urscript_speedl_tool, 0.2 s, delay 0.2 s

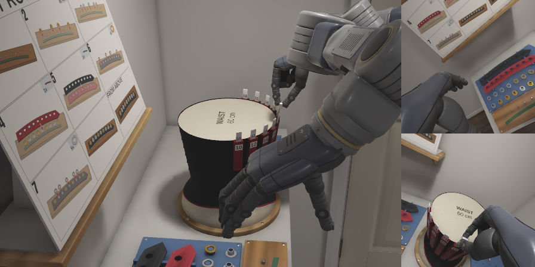R 165 429 966, -24 96 -11, -91 -18 38, 0, tips 15 37 124, 16 55 126, 6 44 63, -10 42 56, -22 42 51. L 79 366 461, 0 100 0, 99 0 -14, 96, tips 15 12 123, 21 -106 124, 4 -106 125, -13 -107 122, -28 -104 102. Base. Camera 728, -2 46 89, 100 5 0

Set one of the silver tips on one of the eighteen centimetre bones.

speedl(in_tool([-0.001, -0.002, 0.029, 0.02, 0.01, -0.08]), a=5) # right
rq_move(253) # right
set_thumb([0.000, 0.000, 0.000]) # right
set_index([0.000, 0.000, 0.000]) # right
set_middle([0.000, 0.000, 0.000]) # right
set_ring([0.000, 0.000, 0.000]) # right
set_little([0.000, 0.000, 0.000]) # right
speedl(in_tool([0.000, 0.000, 0.000, 0.00, 0.00, 0.00]), a=5) # left
rq_move(0) # left
set_thumb([0.000, 0.000, 0.000]) # left
set_index([0.000, 0.000, 0.000]) # left
set_middle([0.000, 0.000, 0.000]) # left
set_ring([0.000, 0.000, 0.000]) # left
set_little([0.000, 0.000, 0.000]) # left
set_base([0.000, 0.000, 0.00])
